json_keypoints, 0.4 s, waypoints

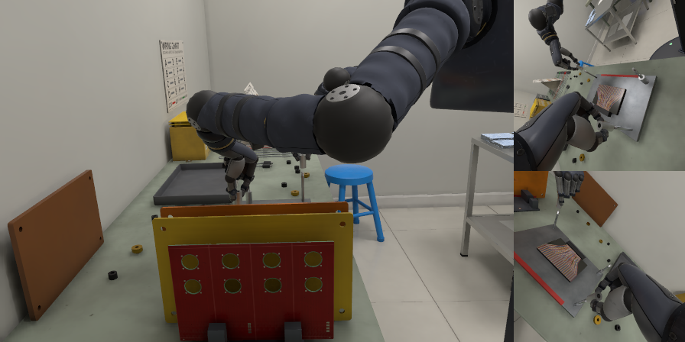R 465 64 150, 0 0 -100, 64 77 0, 4, tips 15 33 124, 16 60 125, 7 45 63, -10 42 56, -22 42 51. L 415 379 148, 23 1 -97, -7 100 0, 5, tips 15 -32 124, 16 -58 125, 7 -45 63, -10 -42 56, -22 -41 51. Base. Camera -166 980 448, 63 -72 -29, -76 -65 -5
{"right": {"points": [464.8, 64.0, 270.3, 456.8, 54.7, 150.3, 472.3, 73.2, 150.3], "thumb": [15.0, 33.1, 124.0], "index": [16.0, 59.7, 124.9], "middle": [6.8, 44.8, 62.7], "ring": [-10.4, 42.1, 56.0], "little": [-21.8, 42.3, 51.1]}, "left": {"points": [388.2, 377.3, 265.2, 414.7, 391.4, 148.4, 416.3, 366.8, 148.4], "thumb": [15.1, -31.9, 123.7], "index": [16.1, -58.4, 124.9], "middle": [6.9, -44.5, 63.2], "ring": [-9.7, -42.0, 56.0], "little": [-21.7, -41.4, 50.8]}, "base": [0.0, 0.0, 0.000]}

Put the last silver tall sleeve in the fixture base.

{"right": {"points": [464.8, 65.0, 257.9, 458.1, 57.3, 137.9, 470.9, 72.6, 137.9], "thumb": [15.9, 44.2, 120.2], "index": [17.6, 47.9, 121.1], "middle": [6.8, 44.3, 63.0], "ring": [-10.7, 42.3, 55.6], "little": [-21.0, 41.5, 50.9]}, "left": {"points": [391.4, 374.6, 252.1, 417.0, 386.0, 135.0, 418.3, 366.1, 135.0], "thumb": [16.0, -42.9, 120.3], "index": [17.4, -47.5, 121.0], "middle": [6.8, -44.5, 63.0], "ring": [-9.8, -41.7, 56.6], "little": [-21.3, -41.2, 51.2]}}
